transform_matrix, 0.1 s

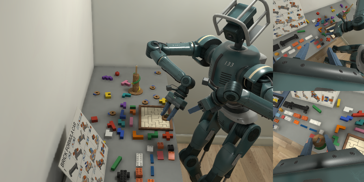R 420 0 201, 61 10 -79, 17 -99 0, 41. L 418 234 395, 24 -66 -71, -94 -34 0, 62. Base. Camera 1147 1165 1135, -37 -78 -50, -91 41 3
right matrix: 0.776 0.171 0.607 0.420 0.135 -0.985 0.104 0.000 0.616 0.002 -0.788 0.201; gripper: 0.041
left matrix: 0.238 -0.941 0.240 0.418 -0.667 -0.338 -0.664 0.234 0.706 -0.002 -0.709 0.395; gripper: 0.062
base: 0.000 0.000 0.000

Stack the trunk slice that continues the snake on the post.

right matrix: 0.776 0.171 0.607 0.420 0.136 -0.985 0.104 0.000 0.616 0.002 -0.788 0.201; gripper: 0.034
left matrix: 0.238 -0.941 0.240 0.418 -0.667 -0.338 -0.664 0.235 0.706 -0.002 -0.709 0.394
base: -0.016 -0.033 0.003
